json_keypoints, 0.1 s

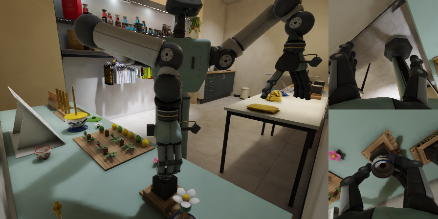R 563 -109 114, 5 -1 -100, 99 11 5, 48, tips 0 -34 145, 23 18 145, 0 31 147, -23 24 147. L 433 333 304, 0 0 -100, 0 -100 0, 126, tips 0 76 145, 23 -74 147, 0 -74 147, -23 -74 147. Base. Camera 997 -158 412, -96 9 -27, 9 100 2
{"right": {"points": [556.2, -107.7, 233.5, 528.9, -112.5, 111.9, 596.1, -105.0, 115.4], "thumb": [0.0, -34.0, 144.6], "index": [23.0, 18.3, 145.5], "middle": [0.0, 31.4, 146.5], "ring": [-23.0, 23.8, 146.7]}, "left": {"points": [433.3, 333.2, 424.4, 433.1, 259.8, 304.7, 433.0, 405.9, 304.2], "thumb": [0.0, 75.7, 144.9], "index": [23.0, -74.1, 146.5], "middle": [0.0, -74.1, 146.5], "ring": [-23.0, -74.1, 146.5]}, "base": [0.0, 0.0, 0.000]}

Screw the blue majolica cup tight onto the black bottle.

{"right": {"points": [557.0, -109.6, 232.7, 536.8, -113.5, 111.6, 589.6, -108.2, 114.2], "thumb": [0.0, -17.0, 140.6], "index": [23.0, 17.5, 145.3], "middle": [0.0, 20.3, 144.4], "ring": [-23.0, 15.8, 144.7]}, "left": {"points": [433.2, 332.7, 424.7, 433.1, 259.4, 304.8, 433.0, 405.5, 304.6]}, "base": [0.0, -0.1, 0.000]}
